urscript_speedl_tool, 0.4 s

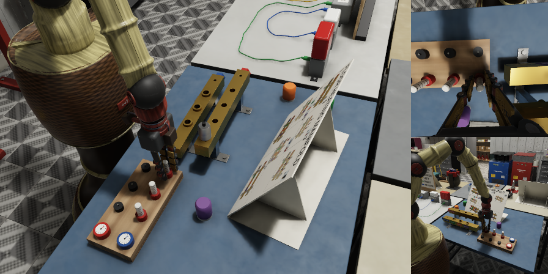R -168 800 635, 0 100 0, 41 0 91, 26. Base. Camera 859, -6 73 68, 100 8 0

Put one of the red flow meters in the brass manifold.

speedl(in_tool([0.000, 0.085, -0.145, 0.00, 0.00, 0.00]), a=5)
rq_move(255)
set_base([0.000, 0.000, 0.000])
